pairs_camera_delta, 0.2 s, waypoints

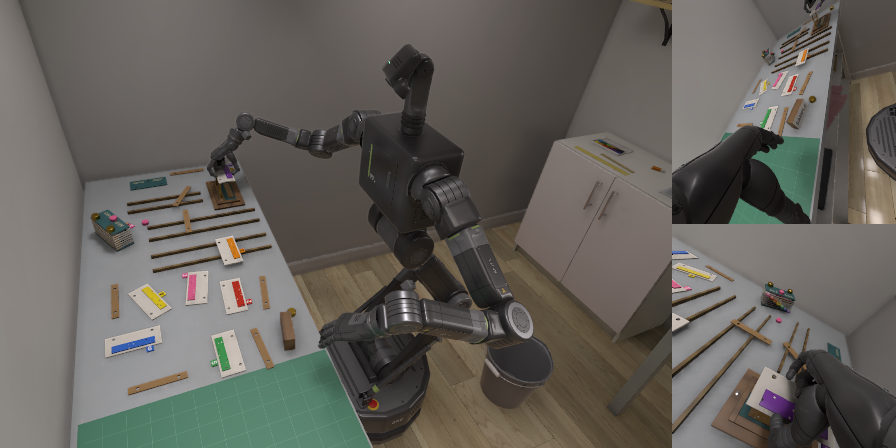R -427 -184 1670, 1 89 45, -92 18 -33, 33, tips 15 14 112, 16 80 113, 6 44 65, -10 42 58, -21 41 52. L 35 288 1024, -6 80 60, 89 31 -32, 96, tips 15 12 123, 21 -106 124, 4 -106 125, -13 -107 122, -28 -104 102. Base. Camera 1811, 6 -79 -61

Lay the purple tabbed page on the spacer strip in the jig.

R: rotation rx=+0.0 ry=-0.4 rz=-0.4 grip=-16 thumb thumb_x=+0 thumb_y=+3 thumb_z=+1 index index_x=+0 index_y=-4 index_z=-1 middle middle_x=+0 middle_y=+0 middle_z=+0 ring ring_x=+0 ring_y=-1 ring_z=+0 little little_x=+0 little_y=+0 little_z=+0 | L: position x=+0 y=+1 z=+0 | base forward=+0 left=+0 turn_left=+0.0
